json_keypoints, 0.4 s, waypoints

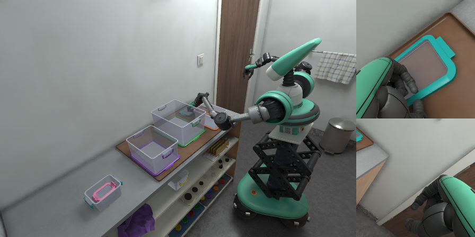R 461 -244 244, 14 3 -99, 98 16 14, 7, tips 15 31 125, 16 63 126, 6 44 74, -10 40 66, -22 39 60. L 698 178 1, 0 -1 -100, -100 -9 0, 6, tips 17 -27 106, 19 -53 106, 7 -43 74, -10 -40 66, -21 -39 59. Base. Camera -253 1259 866, 61 -58 -54, -71 -70 -6
{"right": {"points": [444.4, -247.7, 363.3, 447.7, -246.6, 242.6, 474.1, -242.2, 246.4], "thumb": [15.3, 31.0, 124.7], "index": [15.6, 62.6, 125.8], "middle": [6.1, 43.5, 74.2], "ring": [-9.9, 39.9, 66.3], "little": [-21.6, 39.2, 59.7]}, "left": {"points": [697.8, 179.0, 120.6, 685.1, 176.8, 0.6, 710.8, 179.1, 0.6], "thumb": [17.5, -27.1, 106.3], "index": [19.2, -52.7, 106.3], "middle": [6.7, -43.3, 74.0], "ring": [-9.8, -40.1, 65.6], "little": [-21.2, -38.6, 59.4]}, "base": [0.0, 0.0, 0.000]}

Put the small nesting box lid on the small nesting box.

{"right": {"points": [445.0, -247.5, 363.1, 448.3, -246.4, 242.4, 474.5, -242.1, 246.2], "thumb": [16.0, 31.2, 124.9], "index": [15.5, 62.5, 125.8], "middle": [6.0, 43.6, 74.2], "ring": [-10.1, 39.9, 66.2], "little": [-21.2, 39.2, 59.8]}, "left": {"points": [698.0, 179.4, 119.3, 687.7, 177.6, -0.6, 707.6, 179.5, -0.7], "thumb": [17.9, -33.7, 104.0], "index": [20.2, -48.3, 103.6], "middle": [6.8, -43.4, 68.6], "ring": [-9.7, -40.0, 60.4], "little": [-20.0, -39.5, 54.4]}, "base": [0.0, 0.2, 0.000]}
